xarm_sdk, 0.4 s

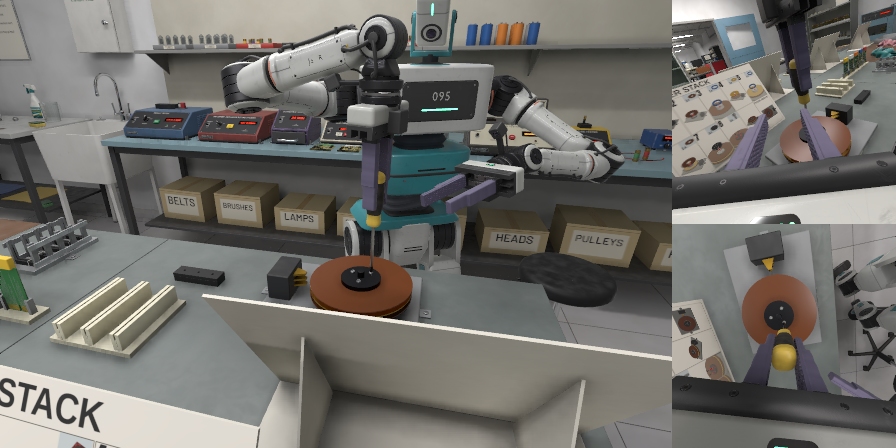R 449 -268 226, 0 -2 -100, -69 73 -1, 29. L 450 -141 210, 35 -92 -16, -94 -34 -10, 52. Base. Camera 1046 -474 463, -89 20 -41, 22 97 -1
right.set_servo_cartesian([448.8, -267.8, 225.9, -179.4, -0.7, -136.7])
right.set_gripper_position(189)
left.set_servo_cartesian([450.4, -141.3, 209.8, -149.0, -79.3, -100.4])
left.set_gripper_position(345)
base.move(0.0, 0.0, 0.0)

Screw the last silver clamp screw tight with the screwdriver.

right.set_servo_cartesian([451.5, -269.7, 223.9, -179.2, 0.0, -192.2])
right.set_gripper_position(127)
left.set_servo_cartesian([450.7, -141.4, 209.6, -148.7, -79.4, -100.8])
